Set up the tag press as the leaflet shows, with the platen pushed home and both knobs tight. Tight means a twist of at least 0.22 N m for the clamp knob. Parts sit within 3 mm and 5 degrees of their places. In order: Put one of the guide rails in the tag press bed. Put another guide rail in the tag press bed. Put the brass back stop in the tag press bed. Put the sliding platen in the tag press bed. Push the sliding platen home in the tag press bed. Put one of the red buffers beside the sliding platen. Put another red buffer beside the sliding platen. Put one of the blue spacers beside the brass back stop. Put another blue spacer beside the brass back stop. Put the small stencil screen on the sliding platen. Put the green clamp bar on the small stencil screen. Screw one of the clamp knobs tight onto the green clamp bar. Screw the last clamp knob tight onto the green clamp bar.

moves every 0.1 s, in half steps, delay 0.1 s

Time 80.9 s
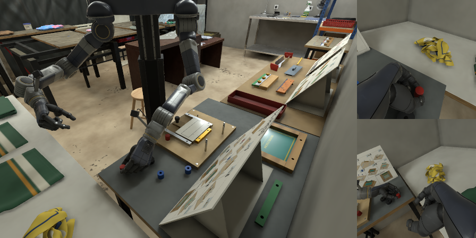C535 R390607400582557507508500400025t515519624i515574625m507544574r490540566l478539560e345588501 L445638370430571494492500600009t515471624i515436626m506456574r490460566l478461560e516599469

Lt501486496i502514496
Lm500500497r500500497
Lm500500497r500500497l501500497
Lt502486496m500500497
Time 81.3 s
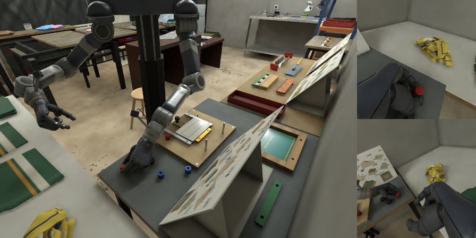C535 R390607400582557507508500400025t515519624i515574625m507544574r490540566l478539560e345588501 L445638370430571494492500600007t515469624i516438625m506456571r490460563l479461557e516599469

Lm500500497r500500497
L500498504m500500497r500500497l500500498
hold
Lm500500497r500499497l500500498
hold
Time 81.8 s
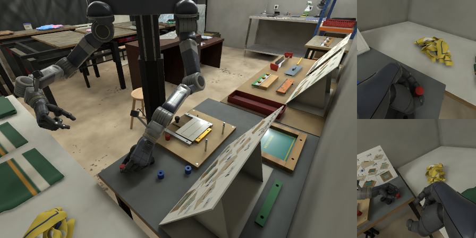C535 R390607400582557507508500400025t515519624i515574625m507544574r490540566l478539560e345588501 L445638371430571494492500600007t515469624i516438625m506456567r490460559l479461553e516599469

Lt502487496m500500497l500499498
L502484503
L502462503m500499498r500499499
L512442511
L530428529500498500500r499499499l500499499
